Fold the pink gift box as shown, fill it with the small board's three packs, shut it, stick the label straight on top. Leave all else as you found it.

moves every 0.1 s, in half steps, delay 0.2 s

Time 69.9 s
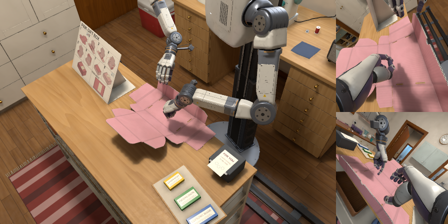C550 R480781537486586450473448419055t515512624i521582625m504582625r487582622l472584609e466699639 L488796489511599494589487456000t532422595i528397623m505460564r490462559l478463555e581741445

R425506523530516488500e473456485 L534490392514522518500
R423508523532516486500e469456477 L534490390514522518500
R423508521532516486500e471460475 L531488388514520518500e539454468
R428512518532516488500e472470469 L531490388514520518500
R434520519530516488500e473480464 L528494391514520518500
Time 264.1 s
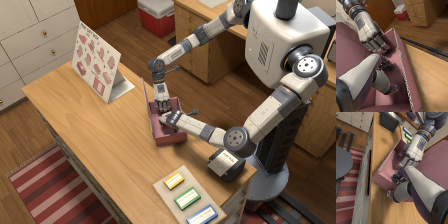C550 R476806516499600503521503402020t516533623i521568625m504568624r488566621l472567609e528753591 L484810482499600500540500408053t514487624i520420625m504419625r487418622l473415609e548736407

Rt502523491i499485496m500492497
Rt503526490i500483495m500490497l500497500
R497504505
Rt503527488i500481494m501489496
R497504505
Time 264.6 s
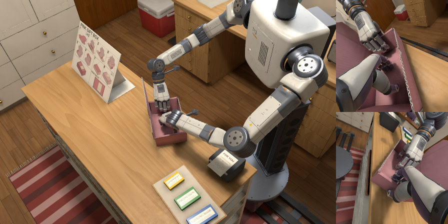C550 R476806516499600503521503402019t515534623i521567625m504567624r487566621l472566609e528753591 L484810482499600500540500408053t514487624i520420625m504419625r487418622l473415609e548736407

Rt503528488m500490497r500497500l500499500
hold
hold
Rt503525489i499486496m500493499r500498500l500498500
hold
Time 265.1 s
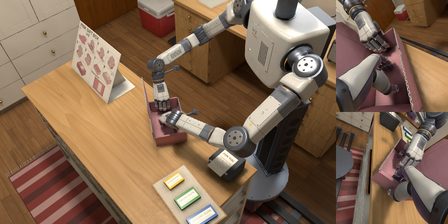C550 R475806517499600504520504402008t516538622i521561623m504561623r488563620l472563609e528752591 L483810482500600500540500408053t514488624i520421625m504419625r487418622l473415609e548736407

Rt503524489i499487496r500498500l500497500
Rt503526488i499486495m501493498r500498500l500497500
Rm501493497 L503498495
Rr500498500 L504472491
L504436489t500501501
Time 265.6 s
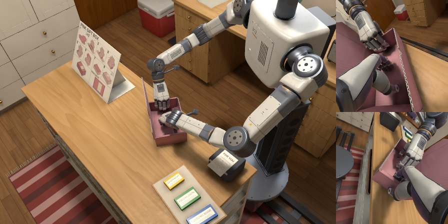C550 R475806517499600504520504402004t515540622i521559624m504559624r488560621l472560609e528752591 L483810482500600500540500408053t514488624i520421625m504419625r487418622l473415609e548736407

L506410487500498500500e498452458
Rr500497499 L515402483e503446451
L524402477t500502499i500497500m500497500r500498500l500498500e510448447
L532418474502494500500t500514499i500485500m500485500r500486500l500488497e522460447
L533434471502486502500t501521499i500479500m500478500r500479500l500482493
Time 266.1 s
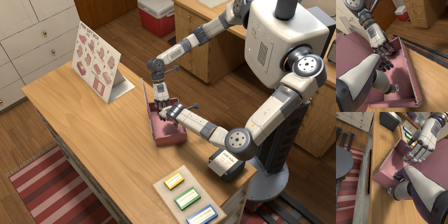C550 R475806517499600503520503402004t515540622i521559624m504559624r487559621l472559609e528753591 L485794479500600500541500409055t515489625i521418625m504418625r487418622l473415609e549728399

L533462469504478501500t501518499m500481500l500485494
Rt504525488m500492496 L531478470507470503500t500511499r500492500
L533490471507466503500i500497499r500495500
L532490474507468505500
L526492477505474503500
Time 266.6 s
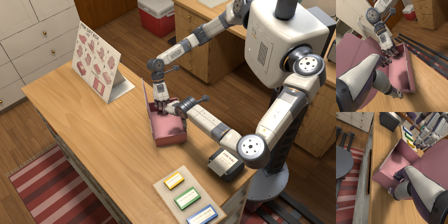C550 R475806517499600503520503402004t515540622i521559624m504559624r487559621l472559609e528753591 L493780473498600502550502414096t515510623i521397625m504396625r487397622l472396603e557722386

L519494482505478503500
L512498490502486502500
hold
hold
hold
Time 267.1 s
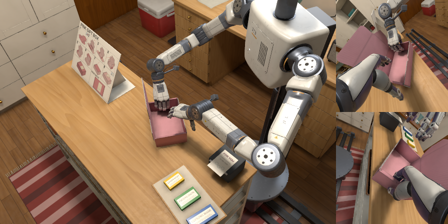C550 R475806517499600503520503402004t516540622i521559624m504559624r487559621l472559609e528753591 L499777467494600506570509429096t515513623i521394624m504394625r487393622l472396602e567724380

Lt502499501i500499500
Lt525486502i501491496m500495499r500499499
Rt503524488m501491495 Lt552455494i503478488m500483497r499490496l498497498
Lt556427475i505472482m500470490r498484493l494492494
Lt527413457i505471476m500464481r497474485l491486489
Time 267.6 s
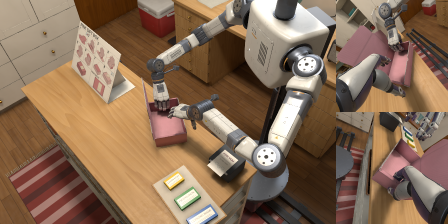C550 R475806517499600503520504402004t516540622i521559624m504559624r487559621l472559609e528753591 L499778467494600506570509429096t522509624i521392623m504393625r487393622l472396602e567724380

Lt488427458i503482483m501473482r496473480l491486487
Ll494493492
Lt487486493i501497497m500497497r499495496l497497496
Lt495500503i501504503m500515512r500505505l498497497
Lt494509511i502515512m500566521r502538521l500510507
